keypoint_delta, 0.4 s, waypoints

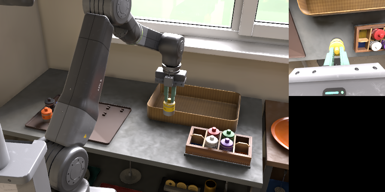R 101 667 1093, -1 100 0, 96 1 -29, 14. Base. Camera 858, 0 51 86, 100 0 0

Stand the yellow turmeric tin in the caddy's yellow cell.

R619522467515499496488499504 B500500500
